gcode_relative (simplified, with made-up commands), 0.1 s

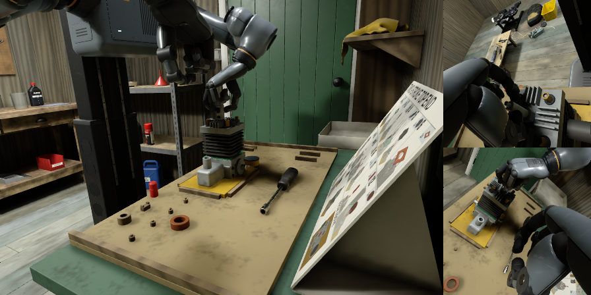R 544 -285 285, 0 0 -100, -5 100 0, 0, tips 17 35 107, 25 57 109, 6 44 75, -13 40 67. L 452 -32 196, 0 0 -100, 75 66 0, 0, tips 17 -35 107, 25 -58 108, 6 -45 64, -13 -42 57. Base. Camera 848 -650 301, -53 81 -26, 84 54 -5

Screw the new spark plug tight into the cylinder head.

T2 G91 G1 X-1.3 Y0.0 Z-0.1 A-0.4 B-0.1 C-11.2 S0.0
T2 M100 (thumb) 0.0 4.0 1.0
T2 M100 (index) 0.0 -4.0 1.0
T2 M100 (middle) 0.0 1.1 1.0
